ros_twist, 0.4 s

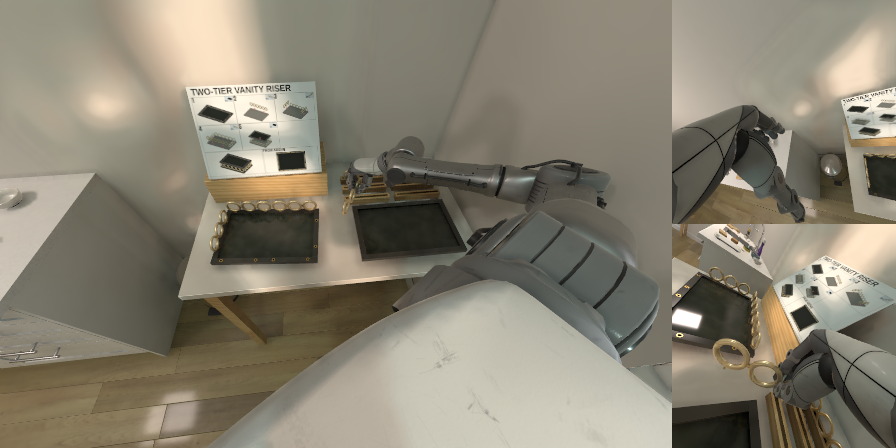R 558 -478 1020, 14 6 -99, 89 42 15, 1, tips 17 42 134, 25 59 135, 6 59 135, -11 54 131. L 667 131 1705, 0 0 -100, -100 0 0, 104, tips 9 10 133, 25 -112 135, 7 -113 135, -11 -113 131. Base. Head -38 52. Camera 115 -48 1622, 48 -37 -79, -61 -79 0

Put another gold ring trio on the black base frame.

right_twist: {linear: {x: 0.037, y: 0.230, z: -0.001}, angular: {x: 0.01, y: -0.01, z: 0.73}}
right_gripper: {position: 0.000}
right_thumb: {thumb_x: 0.000, thumb_y: 0.000, thumb_z: 0.000}
right_index: {index_x: 0.000, index_y: 0.000, index_z: 0.000}
right_middle: {middle_x: 0.000, middle_y: 0.000, middle_z: 0.000}
right_ring: {ring_x: 0.000, ring_y: 0.000, ring_z: 0.000}
left_twist: {linear: {x: 0.000, y: 0.000, z: 0.000}, angular: {x: 0.00, y: 0.00, z: 0.00}}
left_gripper: {position: 0.104}
left_thumb: {thumb_x: 0.000, thumb_y: 0.000, thumb_z: 0.000}
left_index: {index_x: 0.000, index_y: 0.000, index_z: 0.000}
left_middle: {middle_x: 0.000, middle_y: 0.000, middle_z: 0.000}
left_ring: {ring_x: 0.000, ring_y: 0.000, ring_z: 0.000}
cmd_vel: {linear: {x: 0.000, y: 0.000}, angular: {z: 0.000}}
head: {pan: 0.00, tilt: 0.00}
